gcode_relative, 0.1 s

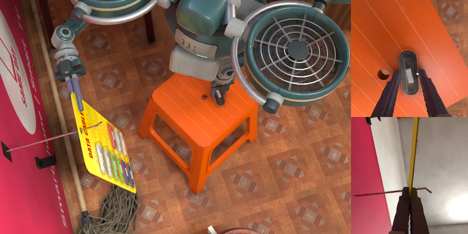R 409 -223 822, 73 68 -4, -66 72 22, 2. L 20 73 466, 0 1 -100, -65 76 1, 36. Camera 739 230 2045, -33 -15 -93, -46 89 2

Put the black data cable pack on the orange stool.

T1 G91 G1 X0.0 Y0.0 Z0.0 A0.0 B0.0 C0.0 S0.8
T2 G91 G1 X0.0 Y0.0 Z0.0 A0.0 B0.0 C0.0 S0.0
